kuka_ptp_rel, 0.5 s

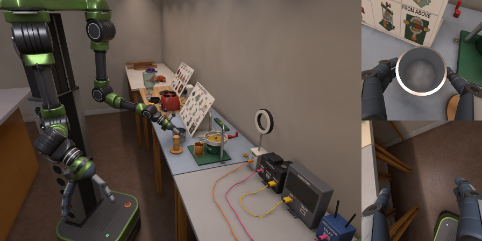R joints 46 -4 116 40 -69 101, 460 -519 200, 36 -36 -86, -89 -42 -19, 126, tips 0 -75 146, 12 74 147, -12 74 147. L joints -5 -15 98 -7 -25 129, 516 270 59, 48 53 -69, 74 -67 0, 88, tips 0 53 145, 12 -52 146, -12 -53 147. Torso joints 724. Base. Camera 894 -939 745, -26 86 -43, 96 29 0

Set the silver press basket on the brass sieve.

L: PTP_REL {A1 -1.03, A2 1.18, A3 3.98, A4 0.19, A5 -5.60, A6 0.75}
L: GRIP(69.3)
L: SET_thumb({thumb_x 0.0, thumb_y -26.2, thumb_z -2.6})
L: SET_index({index_x 0.0, index_y 21.8, index_z -1.2})
L: SET_middle({middle_x 0.0, middle_y 18.2, middle_z -1.2})
